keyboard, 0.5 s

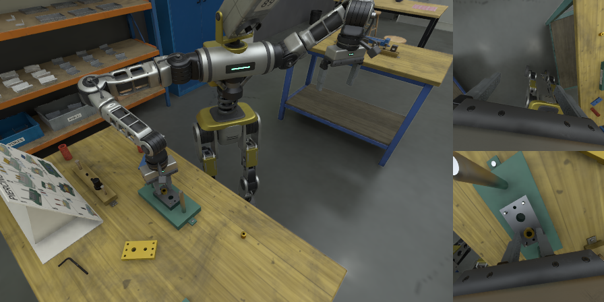R -215 707 582, 0 100 0, -83 0 -56, 31. L 363 386 764, 0 100 0, -95 0 -33, 110. Base. Camera 776, 1 67 74, 100 -1 0

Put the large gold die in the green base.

R> a1 r3 x22
